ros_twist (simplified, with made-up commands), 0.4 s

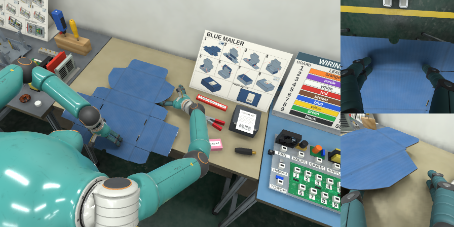R 680 -140 822, 54 72 -44, 83 -55 11, 126, tips 0 -74 145, 12 73 147, -12 73 147. L 342 32 810, 21 1 -98, -1 100 0, 110, tips 0 64 146, 12 -63 146, -12 -63 147. Base. Camera -74 -380 1734, 57 17 -80, 36 -93 5

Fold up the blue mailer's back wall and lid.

right_twist: {linear: {x: 0.000, y: 0.000, z: 0.000}, angular: {x: 0.00, y: 0.00, z: 0.00}}
right_gripper: {position: 0.126}
right_thumb: {thumb_x: 0.000, thumb_y: 0.000, thumb_z: 0.000}
right_index: {index_x: 0.000, index_y: 0.000, index_z: 0.000}
right_middle: {middle_x: 0.000, middle_y: 0.000, middle_z: 0.000}
left_twist: {linear: {x: 0.163, y: -0.002, z: 0.048}, angular: {x: 0.00, y: 0.00, z: 0.00}}
left_gripper: {position: 0.110}
left_thumb: {thumb_x: 0.000, thumb_y: 0.000, thumb_z: 0.000}
left_index: {index_x: 0.000, index_y: 0.000, index_z: 0.000}
left_middle: {middle_x: 0.000, middle_y: 0.000, middle_z: 0.000}
cmd_vel: {linear: {x: 0.000, y: 0.000}, angular: {z: 0.000}}
